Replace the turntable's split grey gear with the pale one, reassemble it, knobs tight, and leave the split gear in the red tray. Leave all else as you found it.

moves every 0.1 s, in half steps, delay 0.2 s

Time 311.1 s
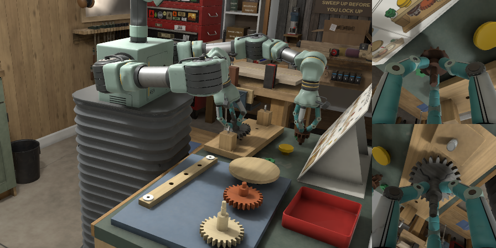C521 R547614566535593509422524559019t500483646i515509645m484509645e511556493 L614622577500600500442500418019t500518645i515492646m484492645e572556634

Rt500528483i466480473m534481473 Lt499478488
Rt500528482i466480472m534480472 Lt499478488
Lt499478488
R498496500 Lt499478487
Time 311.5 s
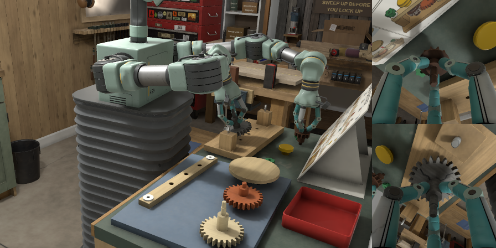C521 R548612566535593509422523559019t500484645i515509645m484509645e511555493 L614622577500600500442500418019t500518645i515492646m484492645e572556634

R498478500 Lt499478487
R496452498 Lt499478488
R488422482 Lt499478488
R473404461498500500500 Lt499478487
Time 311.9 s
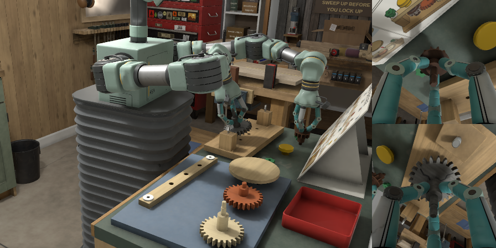C521 R548610566535593509422524559019t500484645i515509645m484509645e511553493 L614622577500600500442500418019t500518645i515492646m484492645e572556634

R457408431496500500500 Lt499478487
R442428403494502502500 Lt499478487
R432458385492502502500 Lt499478487
R427484375492502502500 Lt499478487
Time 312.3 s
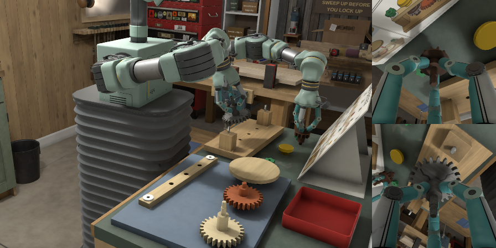C521 R543596557535594507423525558019t500484645i515509645m484509645e502544486 L614622577500600500442500418019t500518645i515492646m484492645e572556634

R435502371490502502500 Lt499478487
R453514367490502502500 Lt499478487
R489518370490502502500 Lt499478487
R529518375490502502500 Lt499478487
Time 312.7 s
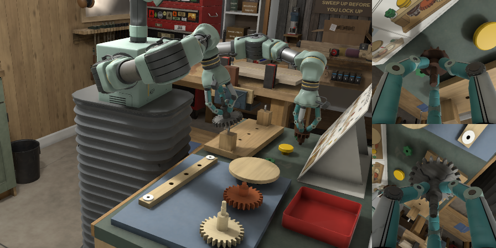C521 R533595536534594502423527558019t500484645i515509645m484509645e484545471 L614622577500600500442500418019t500517645i515492646m484492645e572556634

R564518381490502502500e459518475 Lt499478487
R582518382490502502500 Lt499478487
R590518384490502502500 Lt499478487
R590518386490502502500 Lt499478487
